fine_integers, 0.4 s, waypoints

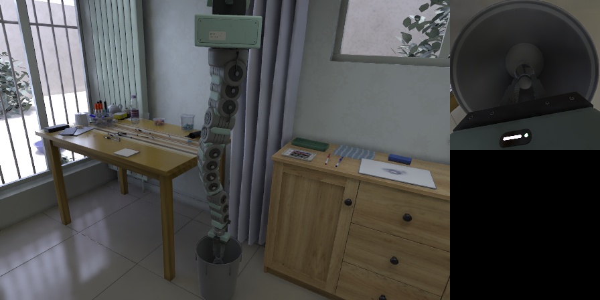R 231 13 250, 0 0 -100, -36 -93 0, 31. Base. Camera -1047 -15 1333, 94 1 -34, 2 -100 4
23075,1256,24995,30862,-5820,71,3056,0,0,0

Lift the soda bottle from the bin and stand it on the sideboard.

23081,1308,35801,30863,-5810,63,47,12,-3,1
